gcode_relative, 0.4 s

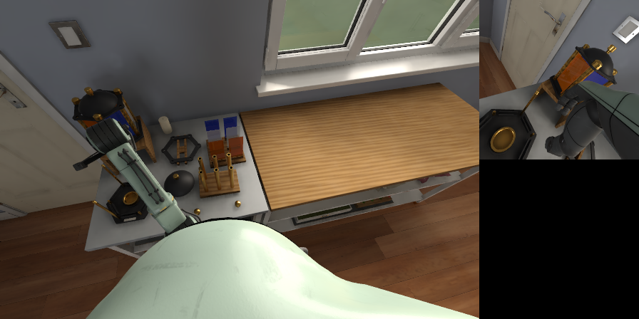R 571 316 925, 0 0 -100, 89 46 0, 60, tips 19 17 149, 31 96 150, 8 96 150, -13 48 80. Base. Camera 101 -13 1509, 56 -10 -82, -18 -98 0

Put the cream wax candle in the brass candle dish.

G91 G1 X75.9 Y-51.3 Z0.1 A-0.1 B0.0 C1.4 S60.0
